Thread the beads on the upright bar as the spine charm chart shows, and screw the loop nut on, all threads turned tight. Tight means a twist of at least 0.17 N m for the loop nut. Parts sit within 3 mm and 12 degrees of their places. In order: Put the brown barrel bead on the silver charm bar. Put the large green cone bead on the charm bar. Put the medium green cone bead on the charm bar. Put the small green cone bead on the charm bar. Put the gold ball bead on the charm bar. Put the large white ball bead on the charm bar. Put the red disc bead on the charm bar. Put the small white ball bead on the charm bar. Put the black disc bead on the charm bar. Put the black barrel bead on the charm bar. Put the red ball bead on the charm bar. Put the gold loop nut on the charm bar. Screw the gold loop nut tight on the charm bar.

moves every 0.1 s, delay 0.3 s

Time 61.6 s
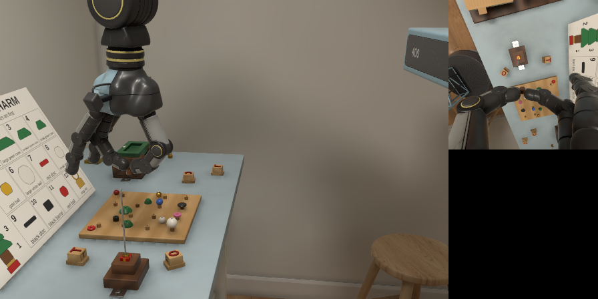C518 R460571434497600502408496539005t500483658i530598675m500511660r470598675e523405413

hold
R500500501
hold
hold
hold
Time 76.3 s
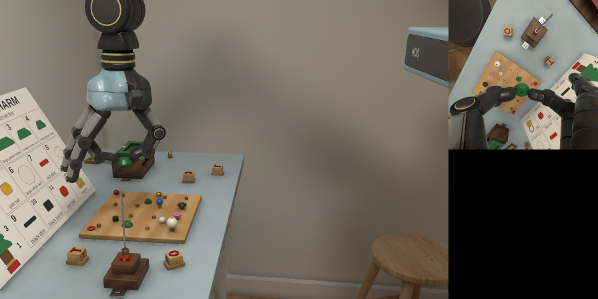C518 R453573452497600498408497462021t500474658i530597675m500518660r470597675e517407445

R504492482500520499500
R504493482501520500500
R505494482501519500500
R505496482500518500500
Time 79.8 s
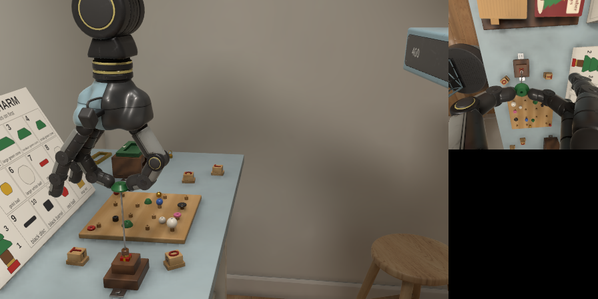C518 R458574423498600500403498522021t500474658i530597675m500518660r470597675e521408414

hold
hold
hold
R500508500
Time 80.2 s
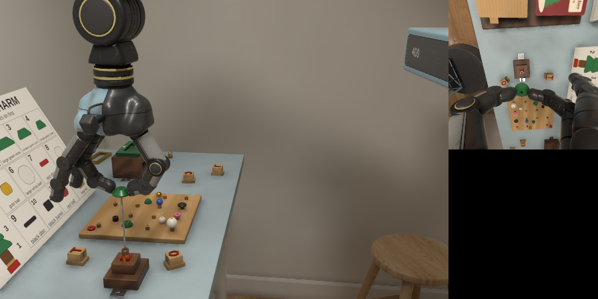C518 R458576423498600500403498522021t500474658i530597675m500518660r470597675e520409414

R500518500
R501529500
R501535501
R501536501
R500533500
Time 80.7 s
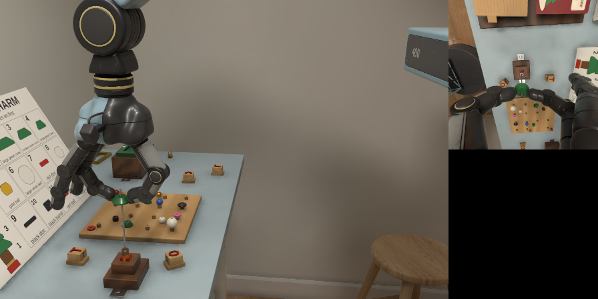C518 R458581423498600500403498522021t500474658i530597675m500518660r470597675e518411415

R500525500
R501518500m500496499
R500509500t500501500m500499500
Rt500499500m500501500
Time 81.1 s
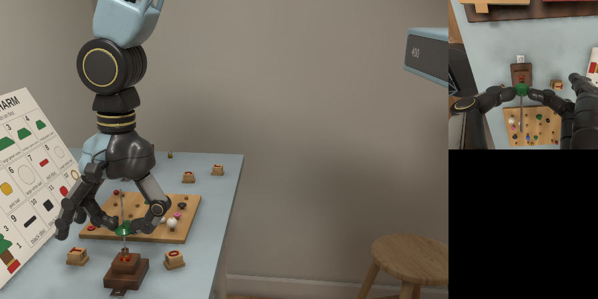C518 R458595423499600500403499522021t500474658i530597675m500518660r470597675e511421415

hold
Rt500498500
Rt500496500i500512494m500506500r500511494
Rt500494500i500517490m500509500r500517490
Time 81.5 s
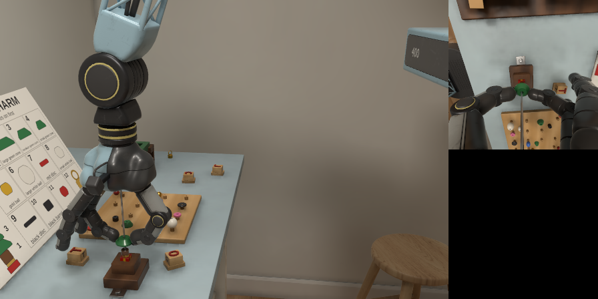C518 R458598423498600500403498522022t500474658i530597675m500519660r470597675e508424416

Ri500516490r500518489
Rt500498500i500516489r500516489
Ri500512491r500511491
Ri500509493r500507494
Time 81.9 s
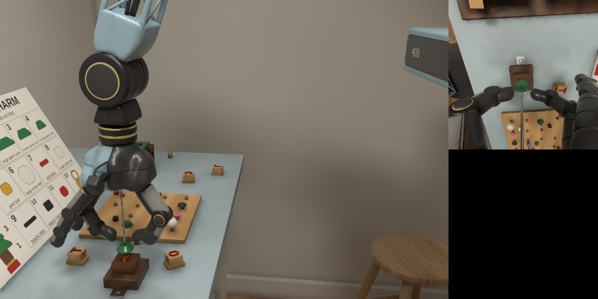C518 R458598423498600500403498522034t500469658i530611667m500526660r470612667e508424416

Rr500503497
Ri500504497r500503497
Ri500502498
hold
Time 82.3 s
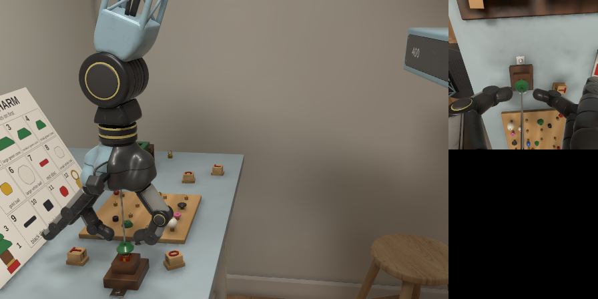C518 R458598423498600500403498522036t500469658i530623659m500528660r470620661e508424416

Rr500503497
Ri500502498r500503497
R501499501i500503497r500503497
R501493505r500503497
R502486510
R504477516r500505496
R505471520t500502500i500502498m500499500r500509492
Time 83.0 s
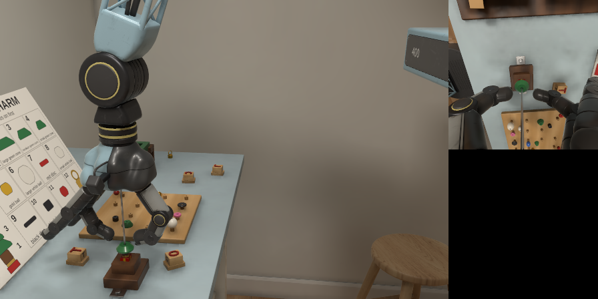C518 R458598423498600500403498522036t500469658i530622659m500528660r470617664e509423416

R504467528500498500500m500497499r500508493
R502469535500495500500m500499500r500506494
R497484542499490501500m500497499r500504496
R492503545498484501500t500501500i500504496m500501500r500503497
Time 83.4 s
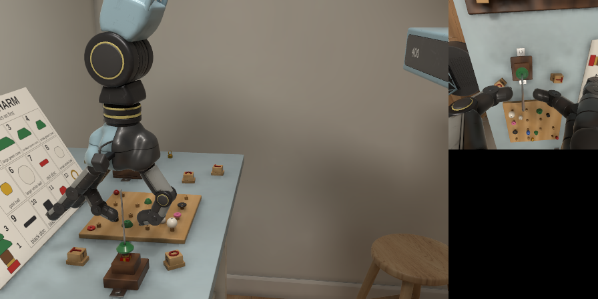C518 R460588430498600500403498522035t500470658i530622660m500528660r470620662e513414422

R487520544499481500500m500501500r500503497e485518545
R485527541500481500500i500505496m500501500r500503497e482526539
R485533535501481501500r500503497e481531535
R485536534501483502500i500503497r500506494e481533534
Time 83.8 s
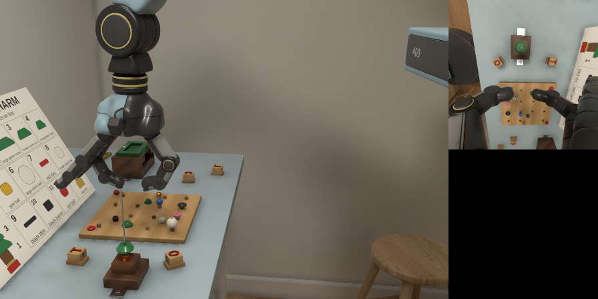C518 R458584447497600498400497505032t500471658i530621660m500526660r470619662e512414440

R488537527501487502500
R491534519501491501500
R496527508501495501500
R498519503500498501500
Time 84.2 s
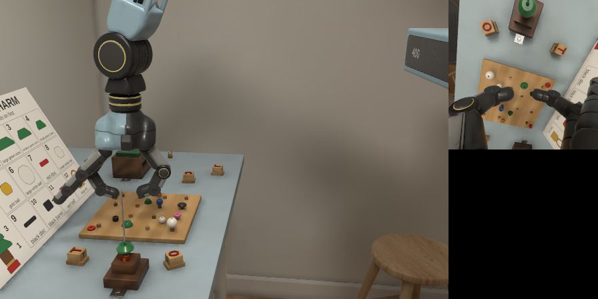C518 R451598461497600498402496480032t500471658i530625657m500527660r470618663e505427453

R499510501
R500504501
R501501499
hold
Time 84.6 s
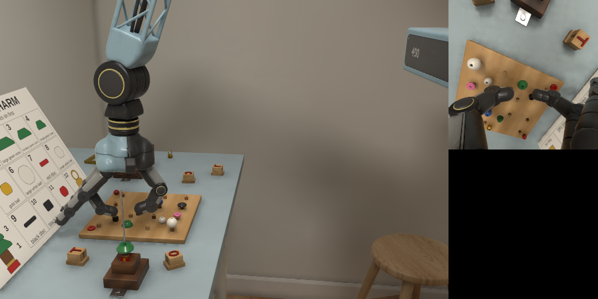C518 R450607464496600498404496473032t500471658i530625657m500527660r470619662e501434455

hold
hold
hold
R500504499
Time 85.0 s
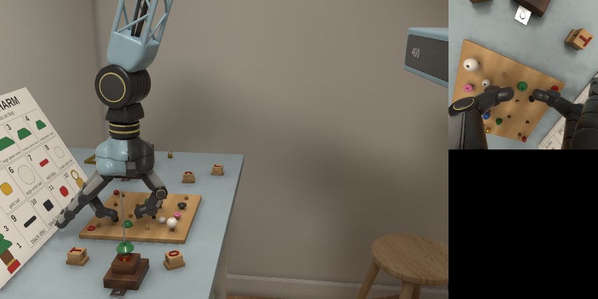C518 R450609464496600498404495473032t500471658i530625657m500527660r470619662e501435456

R500507499
R500509499
R499508500
R500506500
R500504500
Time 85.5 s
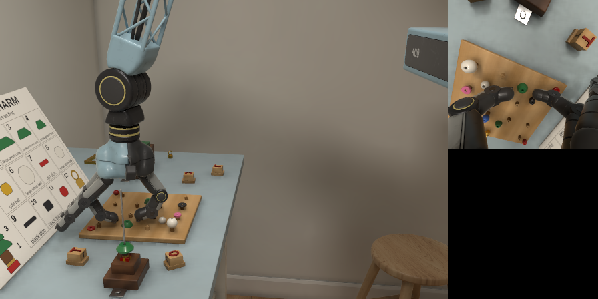C518 R450610464496600498404496473032t500471658i530625657m500527660r470619662e501436456

hold
hold
hold
R499501500
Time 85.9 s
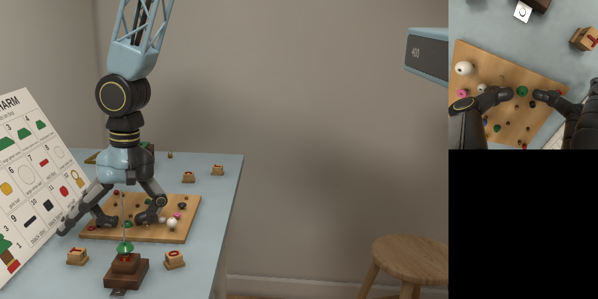C518 R450613464496600498404496473032t500471658i530625657m500527660r470619662e500438456

hold
R500501500
Rt500501500m500498500
Rt500504500m500495500
hold
Rt500504500m500495500
Rt500503500m500495500
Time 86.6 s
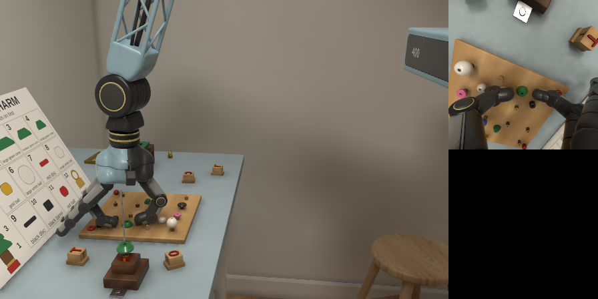C518 R450613464496600498404496473031t500472657i530625657m500526660r470619662e499438456

Rm500495500
Rt500503500m500495500
Rt500503500m500495500
Rt500504500m500495500
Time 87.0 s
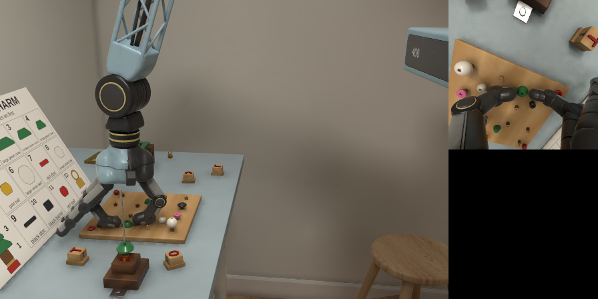C518 R450613464496600498404496473020t500476657i530625657m500519660r470619662e499438456

Rt500499500m500499500
Rt500500499i500497503m500498498r500504496
Ri500494505r500503498
R500501500t500502500i500493506m500497499r500502498
Rr500501499
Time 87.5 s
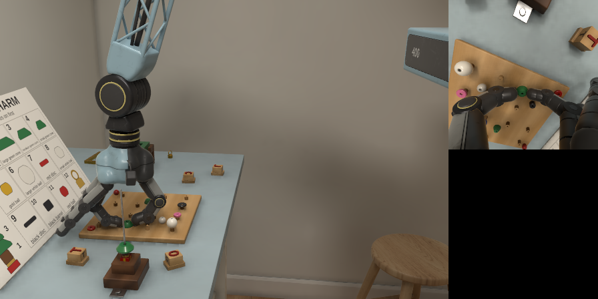C518 R450613464496600498404496473016t500477658i530625657m500516661r470619662e499438456

Ri500495503
Ri500496503r500496503
hold
hold
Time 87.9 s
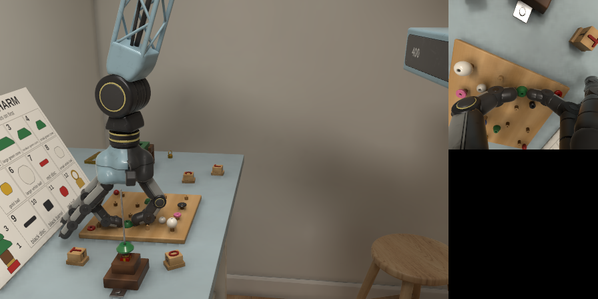C518 R450613464496600498404496473016t500477657i530617663m500516660r470620661e499438456

R500500500t500503499i500497502m500494497r500496503
R500498500i500493504r500493505
R500493500t500504499i500492505m500493497r500492505
R500487500i500492505r500492505
R500478499i500493504r500492505
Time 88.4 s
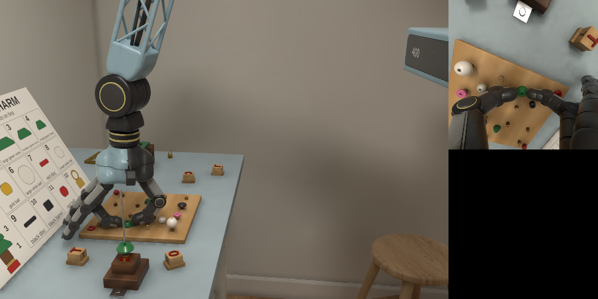C518 R450613464496600498404496473015t500477658i530612667m500516660r470614666e500438456

R501471498500501500500i500492504r500492505
R502463493500504500500i500493504r500493504
R504458488499507499500
R505454481498510499500
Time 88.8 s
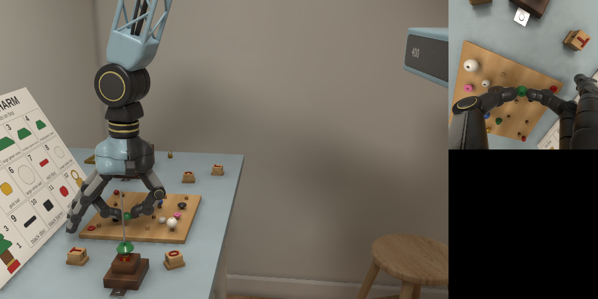C518 R450605464496600498404495474015t500477658i530603672m500515660r470604672e503431455

R507453477498513498500
R508454472499515498500i500499500r500498501
R508457469499517498500
R508463467500517499500
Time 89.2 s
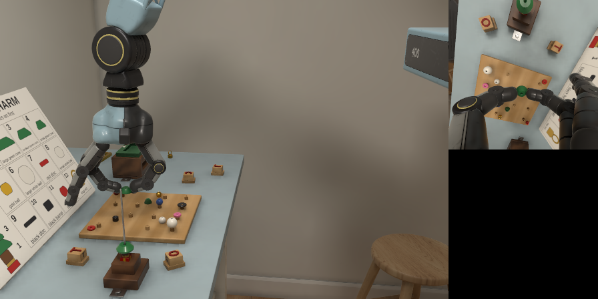C518 R452587457496600497401495487015t500477658i530598675m500515660r470600674e511417448

R508469468501517498500
R508480467502515498500
R506490470502512498500
R504502477501507499500
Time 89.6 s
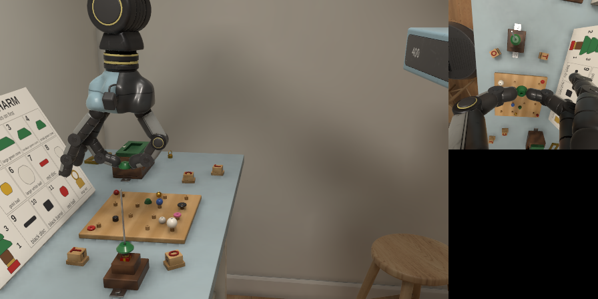C518 R455572446496600498400496508015t500477659i530597675m500515660r470598675e518407438

R502507486
R502507493
R501504497
hold
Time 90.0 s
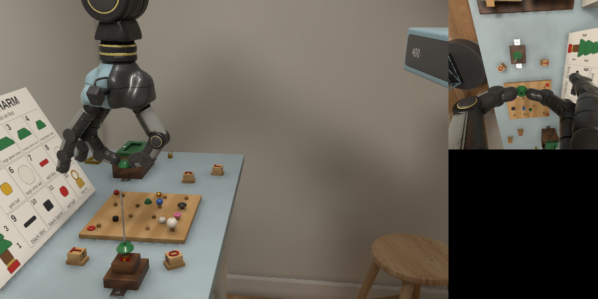C518 R457570435498600500403498523015t500477659i530597675m500515660r470598675e522404424

hold
hold
hold
hold
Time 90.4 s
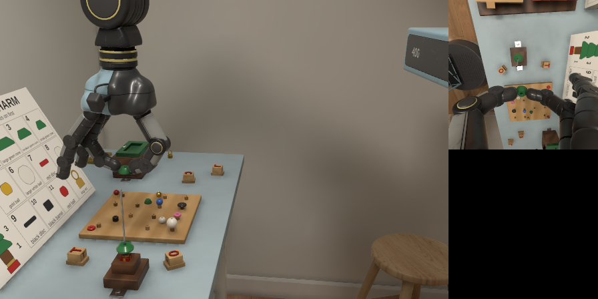C518 R457571434498600500403498522015t500477659i530597675m500515660r470598675e521405423

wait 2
R500499493501501500500
R500499484
R501500475500500500500
R501501473
R501504479
R500506486
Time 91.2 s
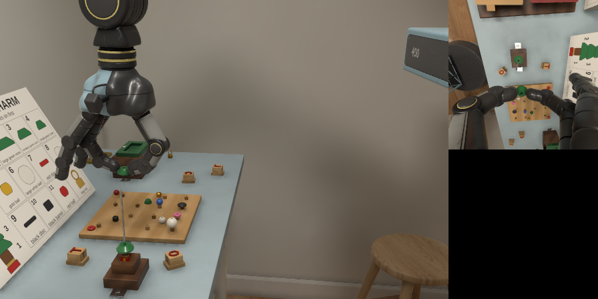C518 R457571430498600501403498523015t500477659i530597675m500515660r470598675e522405419

R500505494
R500502498
hold
hold
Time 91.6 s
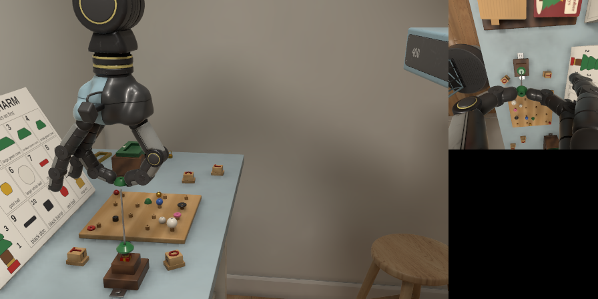C518 R458572422498600501403498523015t500477659i530597675m500515660r470598675e522406415

hold
R499501501
R499504501
R500506501
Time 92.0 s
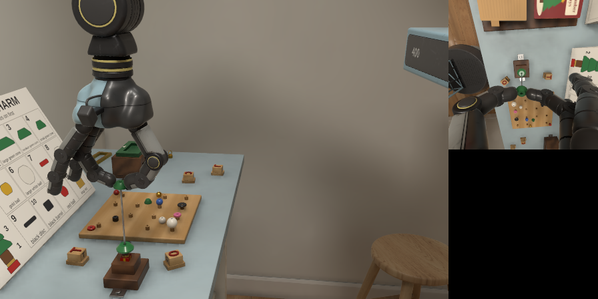C518 R458573422498600500403498523015t500477659i530597675m500515660r470598675e522406415

R500506500
R500505500
R500505500
hold
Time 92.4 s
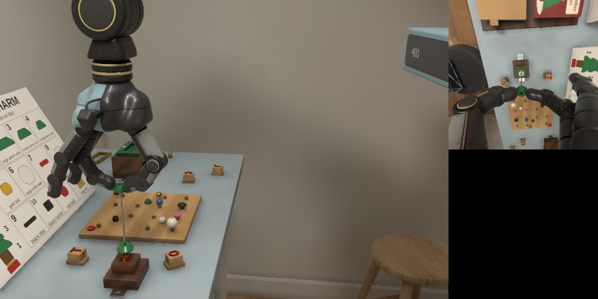C518 R458575422498600500403498523015t500477659i530597675m500515660r470598675e520407415

hold
R501500500
hold
R500502500t500505497m500495498r500499500
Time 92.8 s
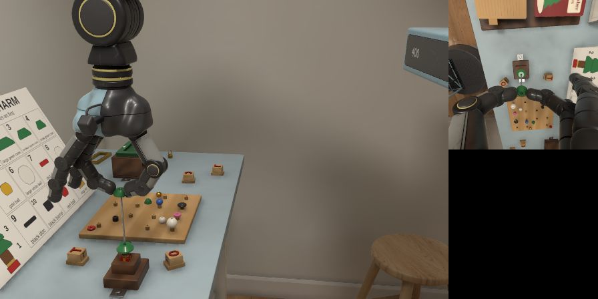C518 R458576422498600500403498523015t500477659i530597675m500515660r470598675e520408415

R500509500
R500518500
R500528500
R500534501
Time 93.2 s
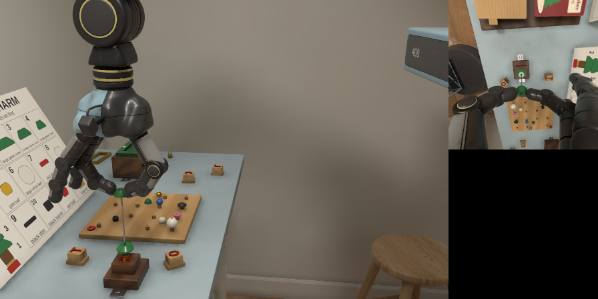C518 R458577422498600500403498523015t500477658i530597675m500516661r470597675e519409415

R500535501
R500532500
R501525499
R501518500t500503498m500495497
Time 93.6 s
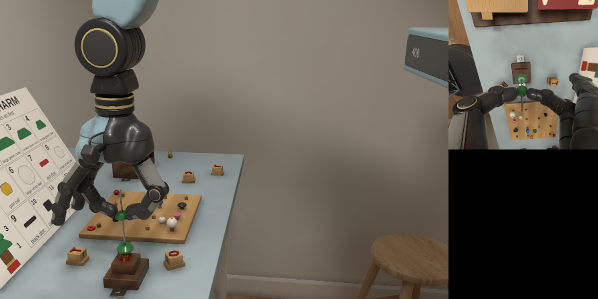C518 R458588422498600500403498523015t500478658i530597675m500516661r470597675e514416416

R500509501t500501499m500498499
Rt500499500m500501500
hold
Rt500499500m500502500
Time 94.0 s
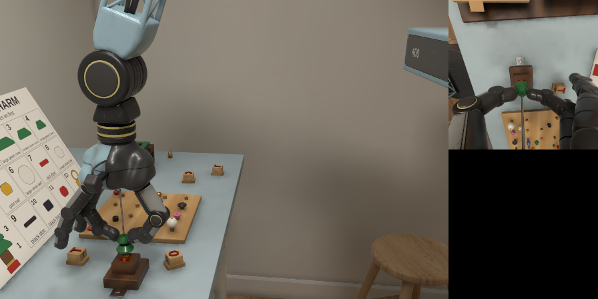C518 R458598422498600500403498523015t500478658i530597675m500516661r470597675e508424417

Rt500497500i500508496m500504500r500508496
Rt500494500i500515492m500507499r500516491
Rt500494500i500516490m500508499r500516490
Rt500496500i500516489r500516489
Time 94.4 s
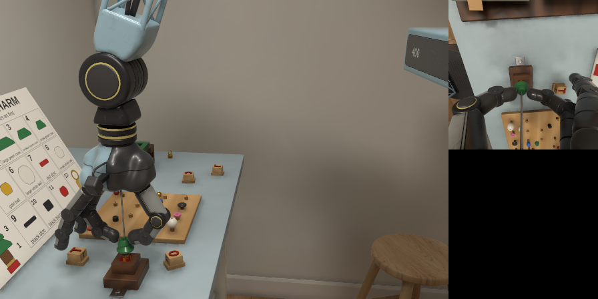C518 R458598422498600500403498523018t500476658i530599674m500518661r470598675e508424417

Rt500499500i500513490r500513490
hold
Ri500506496r500506495
hold
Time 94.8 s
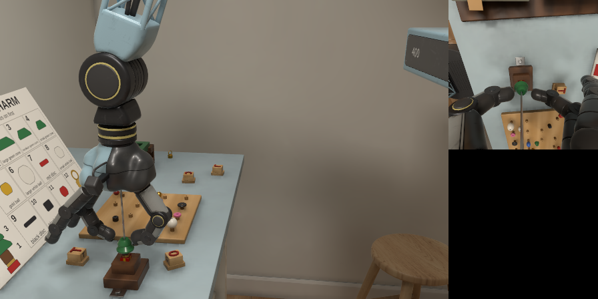C518 R458598422498600500403498523031t500471658i530619662m500525660r470618662e508424417

hold
Rr500501499
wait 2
R501493505e504495498
R503485510e507488502
R504475517e511480508
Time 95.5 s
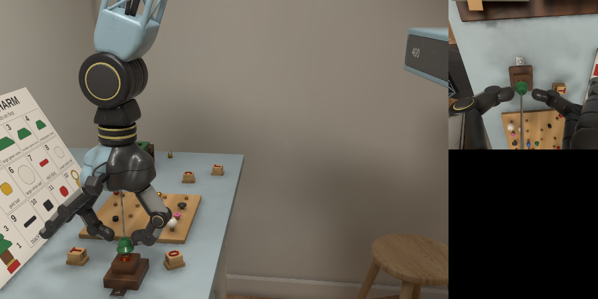C518 R458598422498600500403498523031t500472658i530624657m500526660r470624657e508424417

R505470523t500502500m500498500e513475516
R506467531498501500500t500501500m500498499r500500501
R508469538495502501500t500503499i500494505m500495498r500496504
R507480541492503502500t500499500i500501500m500499500r500500501e509481557
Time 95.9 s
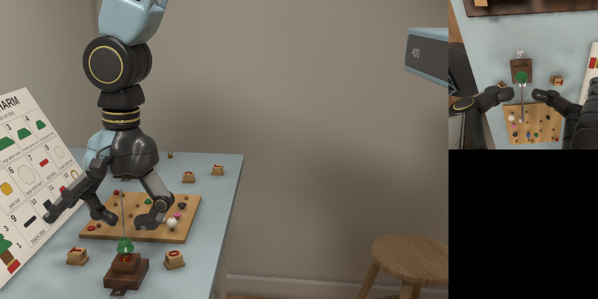C518 R459590428498600500403498523030t500472658i530624657m500526660r470624657e512417420

R506494540490504502500t500501499i500499501m500498499r500499501e503492558
R505502536490505502500t500500501i500503497m500501501r500502498e501499558
R504503537490506503500t500501500i500501499m500499500r500501499e503501560
R505503539489508504500i500502499m500501501r500503497e505504561
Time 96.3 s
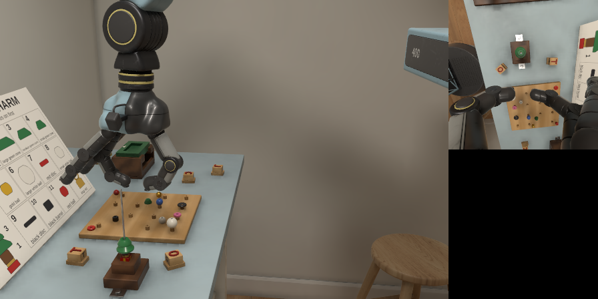C518 R462581442495600493403497526026t500473657i530622659m500523659r470624658e516409435

R505505540489509504500t500501500e507506561
R505508542489511504500e507510559
R505511546490514505500e507513556
R505513546492517505500e508513552
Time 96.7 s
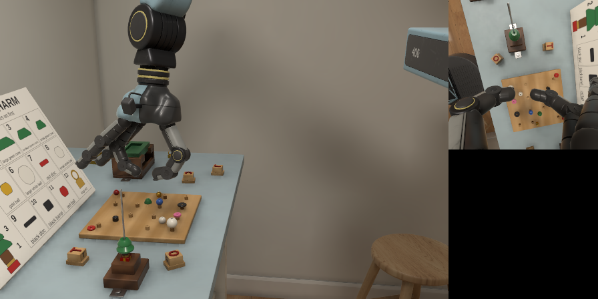C518 R463583458489597478407497537026t500474658i530625656m500523660r470622659e518410463

R503513542494519504500i500502498e511513549
R501513534497520502500e511512541
R499512527500521500500e508510530
R498511521502521499500e503507517
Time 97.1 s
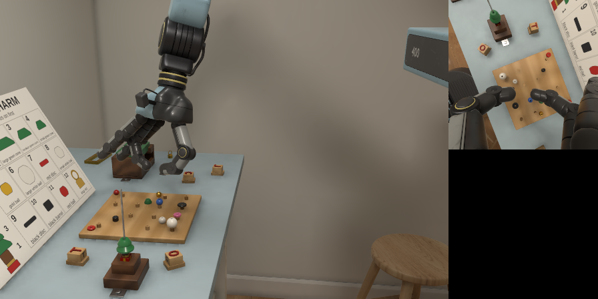C518 R465587474479593471416497554026t500474658i530623659m500523660r470622659e520414479

R497511517503520497500i500503497e497506504
R496511513504519496500e491505490
R494510511505519495500e485504475
R494509508505519493500e479505463
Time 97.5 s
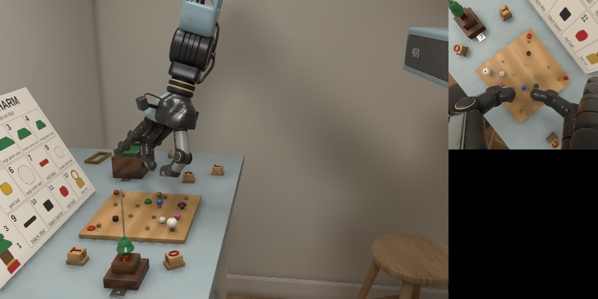C518 R464592486472594480438498578026t500474658i530623659m500523660r470622659e522418491

R493509506505518493500e476507453
R492508505504516493500e474510445
R493509503504515492500e474514441
R492507503503514492500e476517443
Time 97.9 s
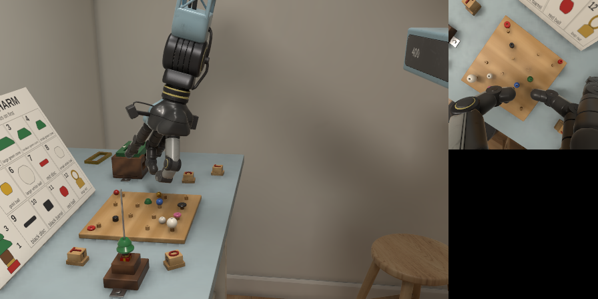C518 R462596490476597492460498592026t500474658i530622659m500523660r470622659e514421478

R493509503503514491500e478522445
R492511504503515491500e478529446
R493513503503514491500e480532451
R493513502502512492500e482533459
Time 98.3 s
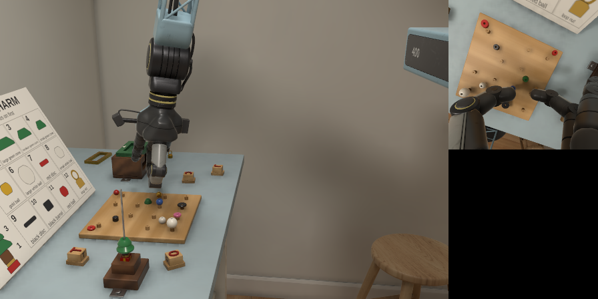C518 R459600492487599499480498598026t500474658i530622659m500523660r470622659e505427457

R495514502501509493500e486530472
R497515501501506496500
R499512501501503498500
hold
